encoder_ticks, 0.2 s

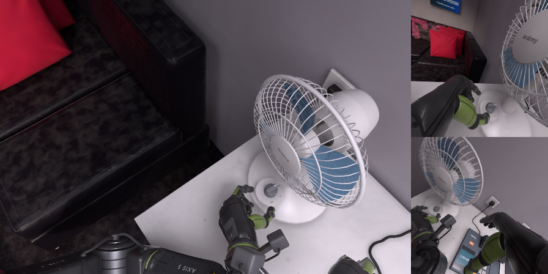R joints 100 25 -67 96 -113 103 -116, 516 -70 1145, 0 0 -100, 100 0 0, 96, tips 15 -12 123, 21 106 124, 4 106 125, -13 107 122, -28 104 102. L joints 45 -2 -43 89 -36 -115 132, 589 109 964, 79 7 -62, 9 -100 1, 29, tips 15 -16 124, 15 -77 126, 6 -44 74, -10 -40 66, -21 -39 59. Torso joints 392. Camera 370 1 1667, 27 38 -88, 81 -59 0
3189,2328,1287,3145,758,3220,730,96,15,-12,123,21,106,124,4,106,125,-13,107,122,-28,104,102,2557,2021,1555,3064,1633,741,3546,29,15,-16,124,15,-77,126,6,-44,74,-10,-40,66,-21,-39,59,392

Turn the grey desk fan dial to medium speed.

3190,2327,1288,3143,758,3220,729,96,15,-12,123,21,106,124,4,106,125,-13,107,122,-28,104,102,2561,2033,1546,3050,1653,752,3566,29,15,-16,125,15,-77,126,6,-44,75,-10,-40,66,-21,-39,60,391
